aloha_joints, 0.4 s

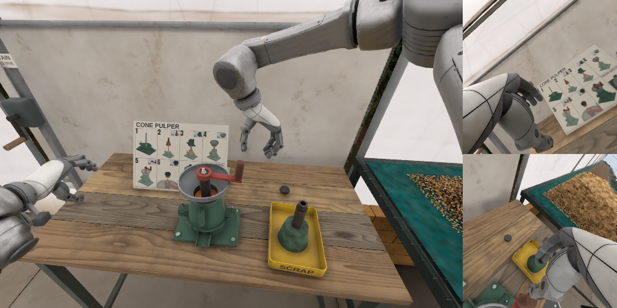R joints 118 46 -115 83 -70 90 -38, 623 -157 1201, 4 19 -98, -8 -98 -20, 51, tips 13 17 134, 25 84 135, 7 85 135, -11 85 132. L joints 11 57 -13 127 25 -46 38, 635 335 1122, 54 -15 -83, -80 21 -56, 69, tips 12 -8 134, 25 -94 135, 6 -94 135, -11 -94 131. Torso joints 821. Base. Head -9 36. Camera 141 -11 1537, 80 -12 -58, -15 -99 0
[0.191, 0.993, -0.233, 2.221, 0.432, -0.804, 0.670, 0.67, 0.012, -0.008, 0.134, 0.025, -0.094, 0.135, 0.006, -0.094, 0.135, -0.011, -0.094, 0.131, 2.056, 0.799, -2.008, 1.440, -1.216, 1.567, -0.657, 0.49, 0.013, 0.017, 0.134, 0.025, 0.084, 0.135, 0.007, 0.085, 0.135, -0.011, 0.085, 0.132, 0.821, 0.000, 0.000, 0.000, -0.152, 0.620]

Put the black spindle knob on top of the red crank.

[0.189, 0.994, -0.231, 2.223, 0.433, -0.804, 0.670, 0.67, 0.011, -0.008, 0.134, 0.025, -0.094, 0.135, 0.006, -0.094, 0.135, -0.011, -0.094, 0.131, 1.968, 0.880, -2.040, 1.440, -1.449, 1.400, -0.978, 0.50, 0.013, 0.017, 0.134, 0.025, 0.085, 0.135, 0.007, 0.085, 0.135, -0.011, 0.085, 0.132, 0.822, 0.000, 0.000, 0.000, -0.152, 0.620]
